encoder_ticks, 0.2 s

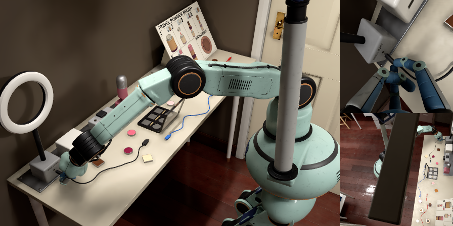R joints -48 65 57 127 -38 83, 561 504 173, 58 2 -81, -81 -4 -58, 13, tips 0 28 100, 7 -3 141, -7 -3 140. Torso joints 285. Base. Camera -201 1034 1084, 42 -68 -60, -85 -53 0
1498,2784,2702,3491,1615,2990,13,0,28,100,7,-3,141,-7,-3,140,285,0,0,2048

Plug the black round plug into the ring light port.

1501,2788,2691,3498,1612,2979,16,0,28,100,-9,-5,132,9,-5,130,285,0,0,2048
